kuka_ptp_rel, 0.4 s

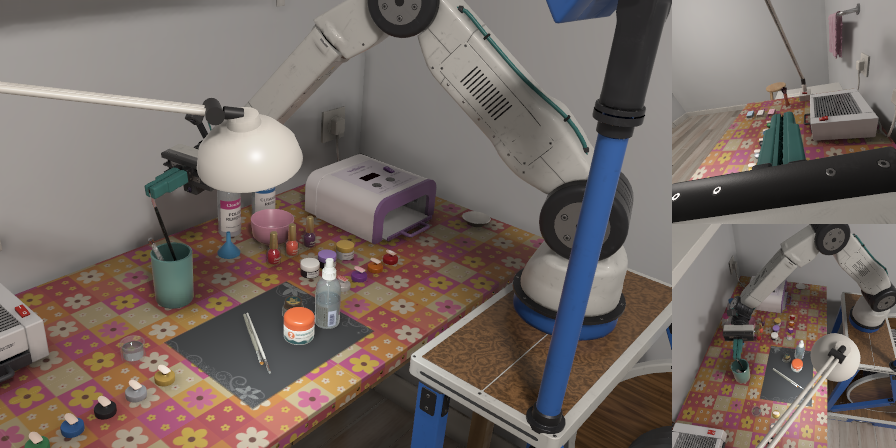R joints -18 42 97 92 80 41, 799 386 240, -17 98 -10, 98 17 0, 2. Camera -125 968 731, 59 -67 -46, -73 -68 4

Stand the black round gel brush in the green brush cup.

PTP_REL {A1 -0.06, A2 5.30, A3 -0.59, A4 0.85, A5 0.18, A6 -4.76}
GRIP(3.0)
